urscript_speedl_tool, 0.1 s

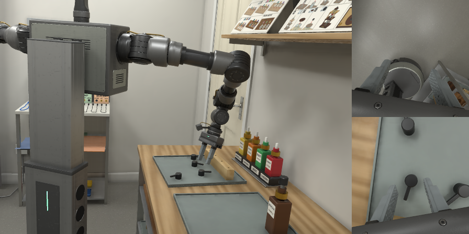R 165 516 1425, -27 94 -20, -59 0 81, 46. L -739 364 1881, 0 100 0, 89 0 47, 68. Base. Camera 598, 2 22 97, 100 -7 0

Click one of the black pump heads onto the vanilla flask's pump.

speedl(in_tool([0.001, -0.002, 0.006, 0.00, 0.00, 0.00]), a=5) # right
rq_move(149) # right
speedl(in_tool([0.000, 0.000, 0.000, 0.00, 0.00, 0.00]), a=5) # left
rq_move(98) # left
set_base([0.000, 0.000, 0.00])
